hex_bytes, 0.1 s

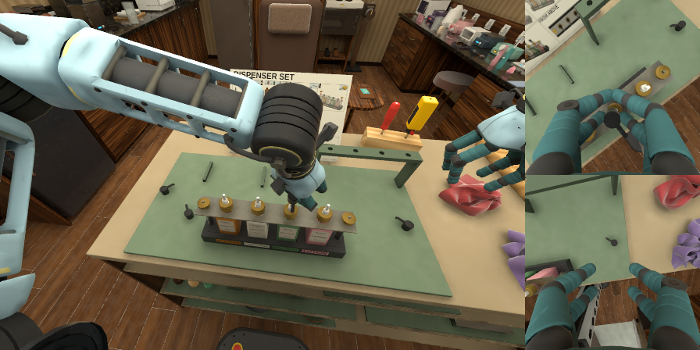R 398 289 260, 0 100 0, 96 0 -29, 43, tips 18 -30 131, 19 30 131, -19 30 131, -19 -30 131. L 78 326 257, 24 91 35, 69 10 -72, 0, tips 19 5 128, 19 -5 128, -19 -17 131, -19 17 130. Base. Camera 546, 0 74 67, 100 0 0

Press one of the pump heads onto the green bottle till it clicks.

8008008008008008009CD8008008008008008008008008008008008007FC7FE80A800800800FFF800800800800800800800800800800800800800800800
